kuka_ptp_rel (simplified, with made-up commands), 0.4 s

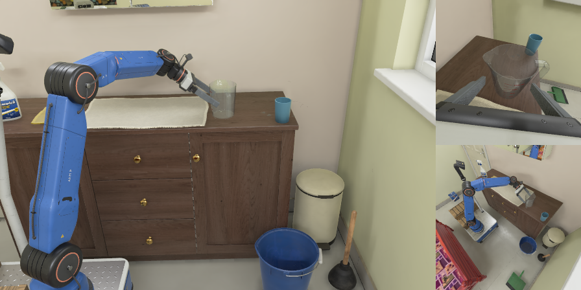R joints -62 19 84 -51 56 79, 814 590 884, 77 8 -63, 10 -99 0, 128. Camera 806 -979 1492, 1 88 -47, 100 -3 -3

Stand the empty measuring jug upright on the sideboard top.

PTP_REL {A1 -3.99, A2 -3.49, A3 -0.39, A4 1.04, A5 5.50, A6 -0.60}
